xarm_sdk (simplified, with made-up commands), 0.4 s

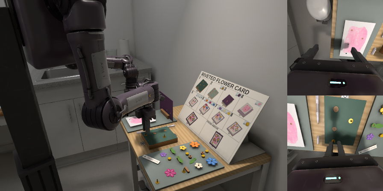R 356 -72 63, 0 0 -100, -14 -99 0, 14. L 453 173 71, 0 0 -100, -31 -95 0, 110. Base. Camera -127 -729 567, 55 75 -37, 79 -61 -6
right.set_servo_cartesian([356.0, -71.9, 63.1, -179.9, 0.0, -8.1])
right.set_gripper_position(109)
left.set_servo_cartesian([452.6, 173.2, 70.7, 179.8, -0.1, -18.1])
left.set_gripper_position(850)
base.move(0.0, 0.0, 0.0)

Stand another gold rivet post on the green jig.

right.set_servo_cartesian([310.6, -152.2, 66.6, -179.9, 0.1, -6.4])
left.set_servo_cartesian([451.9, 172.6, 71.2, 179.8, -0.1, -18.1])
